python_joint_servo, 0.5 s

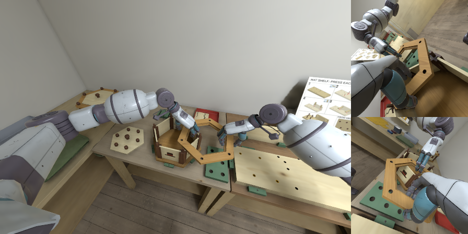R joints 57 54 -48 110 89 -73 -39, 584 -190 148, 0 -3 -100, 14 99 -3, 40, tips 22 27 153, 34 87 154, 8 87 155. L joints 75 46 -71 109 88 -61 -54, 614 54 158, 27 -3 -96, 24 97 4, 64, tips 21 -16 153, 33 -100 155, 9 -100 154. Torso joints 544. Base. Head 12 41. Camera 143 18 681, 73 15 -66, 21 -98 0
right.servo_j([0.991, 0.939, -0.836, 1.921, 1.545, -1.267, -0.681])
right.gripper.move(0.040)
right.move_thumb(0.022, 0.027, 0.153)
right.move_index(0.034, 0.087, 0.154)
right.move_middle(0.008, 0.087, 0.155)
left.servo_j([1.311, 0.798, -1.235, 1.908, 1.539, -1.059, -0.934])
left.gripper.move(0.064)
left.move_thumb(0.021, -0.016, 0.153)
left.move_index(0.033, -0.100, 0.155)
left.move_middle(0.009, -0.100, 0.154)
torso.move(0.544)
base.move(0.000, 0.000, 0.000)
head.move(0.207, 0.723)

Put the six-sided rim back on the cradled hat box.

right.servo_j([0.993, 0.937, -0.838, 1.921, 1.542, -1.271, -0.678])
right.gripper.move(0.025)
right.move_thumb(0.023, 0.054, 0.146)
right.move_index(0.032, 0.074, 0.151)
right.move_middle(0.008, 0.073, 0.150)
left.servo_j([1.295, 0.797, -1.238, 1.902, 1.530, -1.045, -0.949])
left.gripper.move(0.065)
